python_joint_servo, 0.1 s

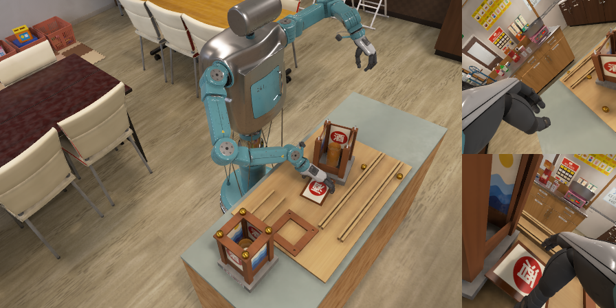R joints 58 39 -83 95 31 -47 70, 513 -128 867, -2 22 -98, 99 12 0, 96, tips 15 -21 118, 21 115 118, 4 116 120. L joints 94 89 -74 131 75 -74 44, 401 361 1154, 0 -1 -100, -100 0 0, 20, tips 15 -29 124, 21 -64 125, 4 -65 126. Torso joints 381. Base. Camera 971 -1005 2101, -52 45 -73, 73 68 -10
right.servo_j([1.010, 0.686, -1.453, 1.657, 0.537, -0.814, 1.217])
right.gripper.move(0.096)
right.move_thumb(0.015, -0.021, 0.118)
right.move_index(0.021, 0.115, 0.118)
right.move_middle(0.004, 0.116, 0.120)
left.servo_j([1.637, 1.561, -1.293, 2.292, 1.312, -1.292, 0.770])
left.gripper.move(0.020)
left.move_thumb(0.015, -0.029, 0.124)
left.move_index(0.021, -0.064, 0.125)
left.move_middle(0.004, -0.065, 0.126)
torso.move(0.381)
base.move(0.000, 0.000, 0.000)

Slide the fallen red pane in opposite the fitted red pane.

right.servo_j([0.995, 0.665, -1.455, 1.624, 0.527, -0.801, 1.216])
right.move_middle(0.003, 0.116, 0.120)
left.servo_j([1.637, 1.559, -1.293, 2.291, 1.312, -1.291, 0.769])
